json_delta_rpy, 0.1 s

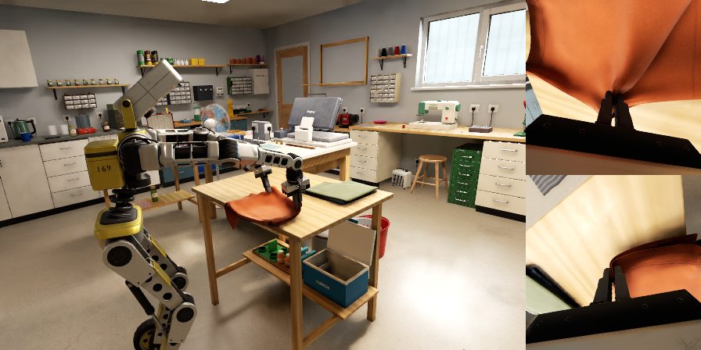R 651 -200 62, 18 18 -97, -98 -7 -20, 7. L 610 38 63, 13 -35 -93, -7 93 -36, 7. Base. Camera 86 -1297 549, 34 90 -27, 93 -36 -5

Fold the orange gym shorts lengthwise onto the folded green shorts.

{"right": {"position": {"x": 1.7, "y": -5.8, "z": 0.5}, "rotation": {"roll": -0.3, "pitch": -0.4, "yaw": -0.4}, "grip": 0.07}, "left": {"position": {"x": 2.9, "y": -6.3, "z": -0.3}, "rotation": {"roll": -0.4, "pitch": 0.1, "yaw": -0.4}, "grip": 0.05}}
